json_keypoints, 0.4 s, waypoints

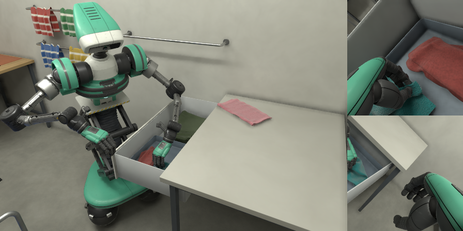R 526 -195 281, 13 11 -99, 75 64 17, 43, tips 15 18 125, 21 76 126, 4 75 125, -13 76 122, -27 78 109. L 487 85 43, -1 0 -100, -19 98 0, 1, tips 17 -43 122, 22 -59 125, 4 -58 125, -13 -54 122, -27 -56 110. Base. Camera 1454 -457 976, -72 48 -50, 57 82 -4
{"right": {"points": [510.0, -208.3, 399.6, 502.0, -214.7, 276.0, 549.0, -174.7, 286.8], "thumb": [15.2, 17.9, 124.5], "index": [20.9, 75.5, 125.6], "middle": [3.8, 75.5, 125.4], "ring": [-12.8, 75.9, 121.8], "little": [-27.5, 77.9, 109.3]}, "left": {"points": [488.4, 84.5, 163.4, 485.4, 94.7, 43.4, 489.4, 74.5, 43.4], "thumb": [17.4, -43.2, 121.9], "index": [22.0, -59.2, 125.2], "middle": [3.6, -58.2, 124.7], "ring": [-12.7, -53.5, 121.6], "little": [-27.4, -55.9, 109.5]}, "base": [0.0, 0.0, 0.000]}

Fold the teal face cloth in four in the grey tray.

{"right": {"points": [510.0, -208.4, 399.6, 502.0, -214.8, 276.0, 549.1, -174.7, 286.8], "thumb": [14.9, 17.7, 124.3], "index": [20.9, 75.4, 125.7], "middle": [3.8, 75.5, 125.3], "ring": [-12.7, 75.6, 121.8], "little": [-28.0, 77.4, 109.3]}, "left": {"points": [495.8, 80.2, 180.4, 493.2, 87.3, 60.2, 497.9, 67.9, 60.6], "thumb": [18.1, -62.0, 112.5], "index": [20.0, -43.2, 119.2], "middle": [4.5, -51.4, 121.7], "ring": [-12.7, -53.4, 121.6], "little": [-27.4, -55.2, 109.5]}, "base": [0.0, -0.2, 0.000]}
